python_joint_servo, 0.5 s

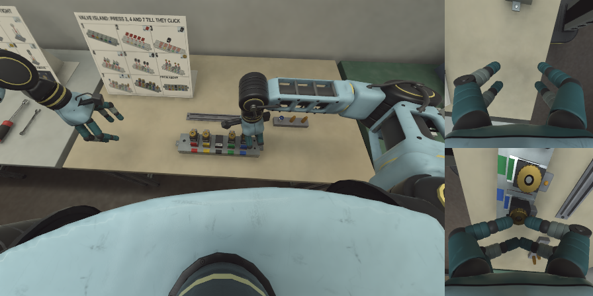R joints 70 41 -85 124 -109 100 -102, 355 -132 93, 1 -16 -99, 100 7 0, 14, tips 19 -15 109, 19 15 108, -19 6 108, -19 -6 108. L joints 100 87 -101 119 101 -82 31, 388 322 165, 0 -22 -98, -100 2 0, 58, tips 19 37 131, 19 -37 131, -19 -36 131, -19 37 131. Torso joints 717. Base. Camera 111 -4 573, 39 -4 -92, -9 -100 0
right.servo_j([1.227, 0.723, -1.487, 2.170, -1.900, 1.747, -1.788])
right.gripper.move(0.014)
right.move_thumb(0.019, -0.015, 0.109)
right.move_index(0.019, 0.015, 0.108)
right.move_middle(-0.019, 0.006, 0.108)
right.move_ring(-0.019, -0.006, 0.108)
left.servo_j([1.746, 1.511, -1.762, 2.081, 1.756, -1.435, 0.533])
left.gripper.move(0.058)
left.move_thumb(0.019, 0.037, 0.131)
left.move_index(0.019, -0.037, 0.131)
left.move_middle(-0.019, -0.036, 0.131)
left.move_ring(-0.019, 0.037, 0.131)
torso.move(0.717)
base.move(0.000, 0.000, 0.000)

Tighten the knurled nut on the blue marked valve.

right.servo_j([1.101, 0.723, -1.352, 2.135, -1.799, 1.766, -0.678])
right.gripper.move(0.000)
right.move_thumb(0.019, -0.011, 0.106)
right.move_index(0.019, 0.010, 0.105)
right.move_middle(-0.019, 0.003, 0.105)
right.move_ring(-0.019, -0.002, 0.105)
left.servo_j([1.746, 1.511, -1.762, 2.080, 1.756, -1.435, 0.533])
